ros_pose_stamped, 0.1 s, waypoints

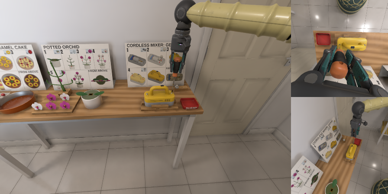R 750 -49 244, 0 1 -100, 5 100 1, 30. Camera 136 13 514, 78 12 -61, 16 -99 0
pose: {position: {x: 0.7502, y: -0.0492, z: 0.2438}, orientation: {x: -0.024, y: -1.000, z: -0.004, w: 0.000}}
gripper: {position: 0.0300}

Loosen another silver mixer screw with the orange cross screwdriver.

pose: {position: {x: 0.7494, y: -0.0482, z: 0.2517}, orientation: {x: -0.266, y: -0.964, z: -0.005, w: 0.001}}
gripper: {position: 0.0211}
